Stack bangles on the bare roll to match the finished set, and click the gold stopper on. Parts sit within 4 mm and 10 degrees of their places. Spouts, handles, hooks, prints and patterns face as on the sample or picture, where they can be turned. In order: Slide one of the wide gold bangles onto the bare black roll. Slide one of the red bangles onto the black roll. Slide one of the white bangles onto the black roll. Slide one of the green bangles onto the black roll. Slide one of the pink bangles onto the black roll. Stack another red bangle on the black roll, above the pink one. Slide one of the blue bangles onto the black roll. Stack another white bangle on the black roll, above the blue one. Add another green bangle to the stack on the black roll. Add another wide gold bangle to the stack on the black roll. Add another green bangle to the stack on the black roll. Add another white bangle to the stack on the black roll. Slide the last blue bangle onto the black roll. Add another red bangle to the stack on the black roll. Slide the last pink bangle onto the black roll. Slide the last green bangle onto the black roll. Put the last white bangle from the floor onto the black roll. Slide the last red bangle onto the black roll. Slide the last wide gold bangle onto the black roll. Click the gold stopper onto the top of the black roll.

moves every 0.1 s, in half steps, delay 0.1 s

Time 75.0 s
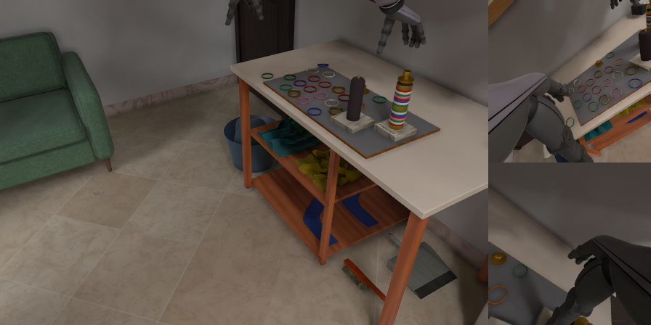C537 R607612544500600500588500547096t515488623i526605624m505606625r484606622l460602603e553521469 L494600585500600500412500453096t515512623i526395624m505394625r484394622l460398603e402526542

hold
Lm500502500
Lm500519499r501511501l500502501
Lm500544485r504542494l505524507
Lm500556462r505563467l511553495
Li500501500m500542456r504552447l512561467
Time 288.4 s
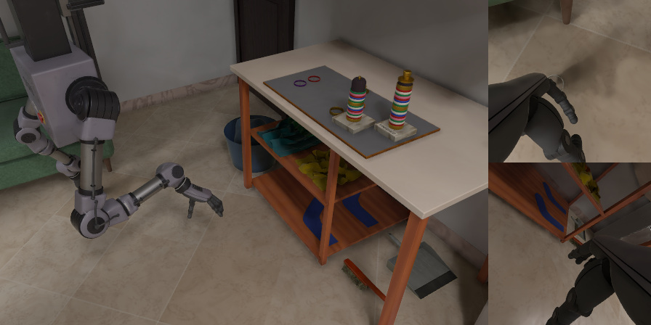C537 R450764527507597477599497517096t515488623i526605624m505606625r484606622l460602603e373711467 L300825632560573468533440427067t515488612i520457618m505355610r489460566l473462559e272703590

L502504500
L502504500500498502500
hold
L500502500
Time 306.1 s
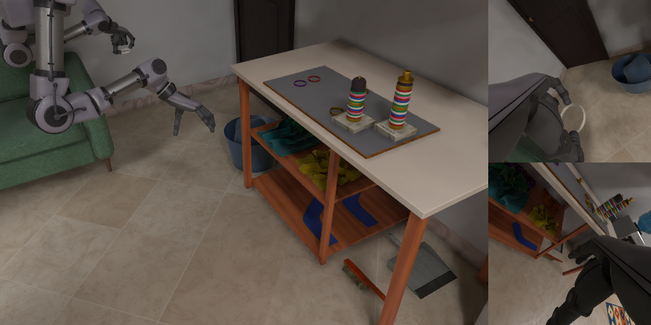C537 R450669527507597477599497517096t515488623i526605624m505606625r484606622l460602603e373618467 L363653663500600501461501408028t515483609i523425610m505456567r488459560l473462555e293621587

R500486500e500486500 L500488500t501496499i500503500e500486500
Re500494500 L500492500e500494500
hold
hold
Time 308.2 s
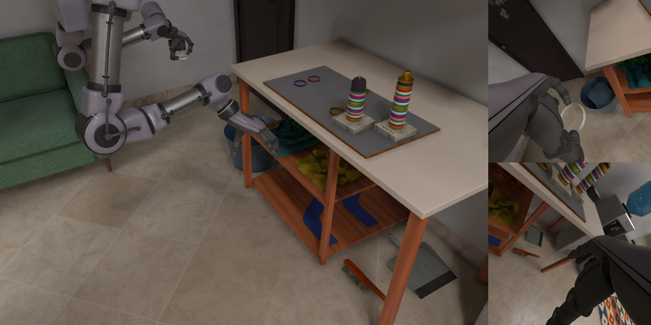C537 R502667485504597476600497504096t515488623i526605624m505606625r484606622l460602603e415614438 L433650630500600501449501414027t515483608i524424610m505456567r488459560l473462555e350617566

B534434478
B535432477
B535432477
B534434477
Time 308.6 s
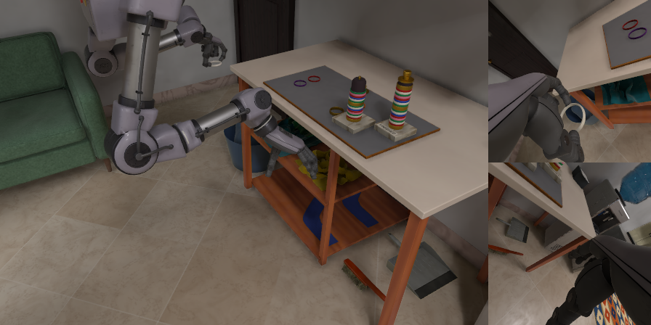C537 R526667460503597476600497497096t515488623i526605624m505606625r484606622l460602603e436614419 L468650610500600501444501417027t515483608i524424610m505456567r488459560l473462555e380617552

B534434477
B533436478
B532438479
B530442480
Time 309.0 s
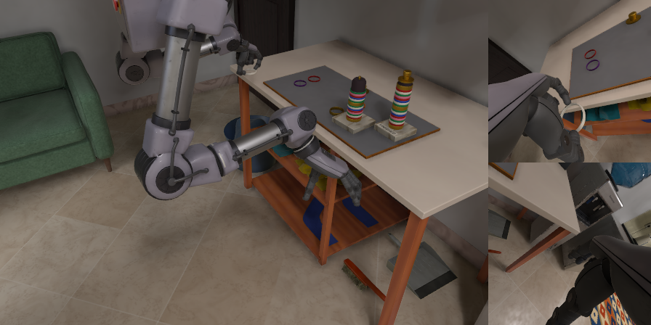C537 R549667435501597476599497490096t515488623i526605624m505606625r484606622l460602603e456614400 L500650588500600501438501421027t515483608i524424610m505456567r488459560l473462555e409617536

B530444480
B528447482
B525452484
B523457485
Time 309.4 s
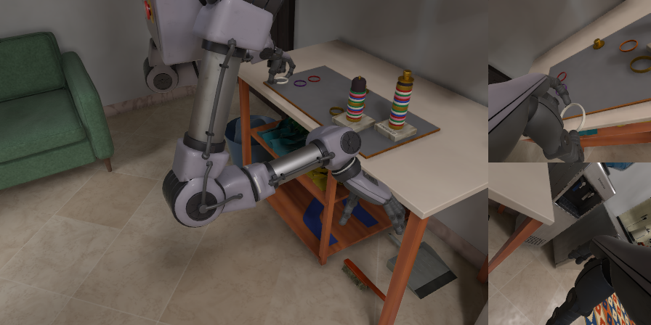C537 R566667412500597476599497485096t515488623i526605624m505606625r484606622l460602603e472614382 L526650568500600501434501425027t515483608i524424610m505456567r488459560l473462555e433617521

B521461486
B518466488
B515471490
B512477492
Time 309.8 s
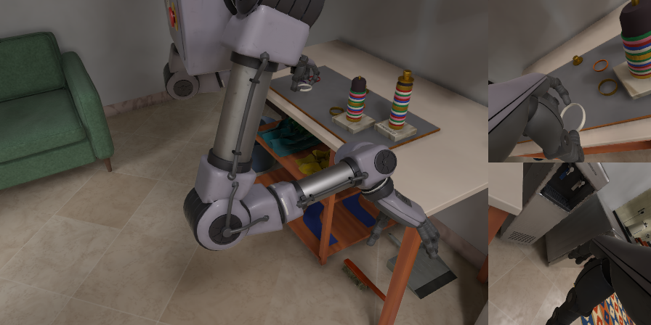C537 R577667396499597476598497481096t515488623i526605624m505606625r484606622l460602603e483614369 L544650554500600501431501427027t515483608i524424610m505456567r488459560l473462555e449617509

B509483494
B506489496
hold
hold
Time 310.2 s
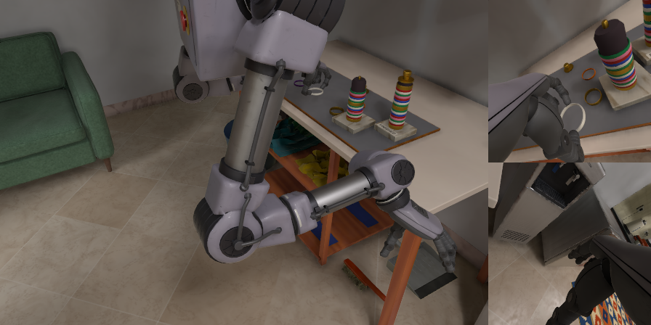C537 R582667390498597476598497479096t515488623i526605624m505606625r484606622l460602603e488614363 L550650548500600501430501429027t515483608i524424610m505456567r488459560l473462555e457617503

hold
L500478500500502500500
L509454495500506500500
L524428492500516500500
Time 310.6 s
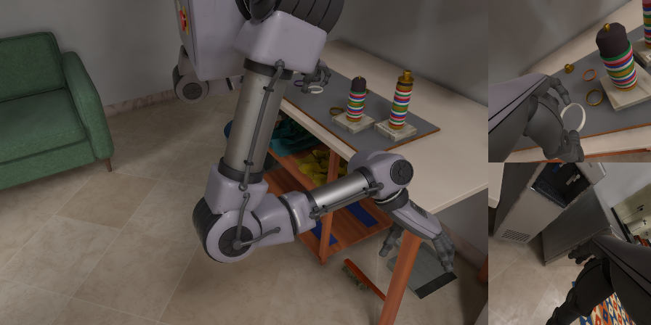C537 R581667390498597476598497479096t515488623i526605624m505606625r484606622l460602603e488614363 L550647548500600501429501429027t515483608i524424610m505456567r488459560l473462555e457617504

L539414489500528502500
L556422481500536502500
L572440474498538500500
L587468467498538500500
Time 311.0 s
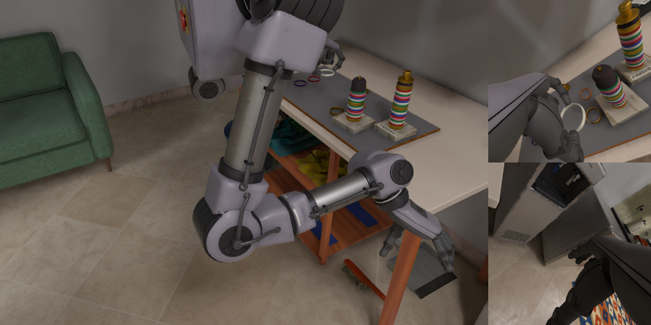C537 R581667390498597476598497479096t515488623i526605624m505606625r484606622l460602603e488614363 L559632545500600501416500445027t515483608i524424610m505456567r488459560l473462555e467620509

L594490464500538500500
L589504465500534500500
L572508472500526500500
L539516487500514500500t500497500i500504498
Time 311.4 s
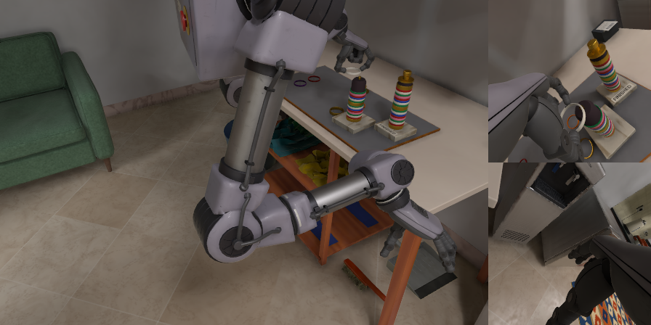C537 R581667390498597476598497479096t515488623i526605624m505606625r484606622l460602603e488614363 L578630537500600500405500469027t515483608i524424610m505456567r488459560l473462555e489622503

L511522496
L496518499
hold
hold
